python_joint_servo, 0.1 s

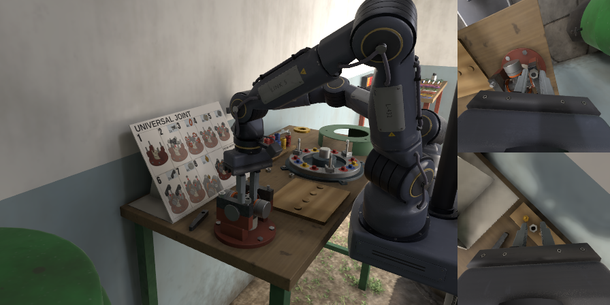R joints 12 73 35 41 -34 52 -43, 747 -125 895, 34 40 -85, 76 -65 0, 26. L joints 62 12 51 114 -34 59 163, 362 343 988, 0 -1 -100, 40 92 -1, 24. Torso joints 533. Base. Camera -43 1003 1375, 54 -77 -34, -82 -58 1
right.servo_j([0.217, 1.276, 0.616, 0.718, -0.592, 0.909, -0.753])
right.gripper.move(0.026)
left.servo_j([1.078, 0.213, 0.886, 1.986, -0.596, 1.028, 2.841])
left.gripper.move(0.024)
torso.move(0.533)
base.move(0.000, 0.000, 0.000)

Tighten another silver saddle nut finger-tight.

left.servo_j([1.077, 0.216, 0.884, 1.989, -0.600, 1.024, 2.843])
